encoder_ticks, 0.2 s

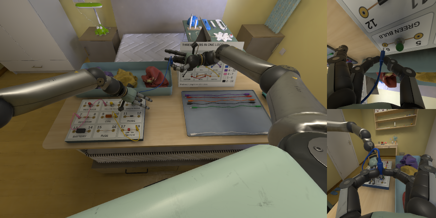R joints 69 50 -77 57 -38 78 131, 651 -240 287, 7 100 1, 100 -7 0, 5, tips 0 -13 129, 23 91 139, 0 9 130, -23 88 141. L joints 85 19 -105 80 -42 -2 12, 643 -36 92, 26 -43 -86, 75 65 -10, 4, tips 0 12 144, 23 -82 144, 0 -9 147, -23 -80 145. Torso joints 767. Base. Head -19 54. Camera 126 -25 684, 55 -19 -81, -32 -95 0
2829,2618,1176,2694,1619,2934,3542,5,0,-13,129,23,91,139,0,9,130,-23,88,141,3018,2268,852,2958,1565,2022,2189,4,0,12,144,23,-82,144,0,-9,147,-23,-80,145,767,0,0,2048,1837,2664

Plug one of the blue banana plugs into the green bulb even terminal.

2829,2618,1176,2694,1619,2933,3542,0,0,-11,128,23,91,139,0,3,126,-23,87,141,3005,2274,853,2953,1583,2021,2181,0,0,-10,133,23,-82,144,0,26,124,-23,-80,144,767,0,0,2048,1839,2664
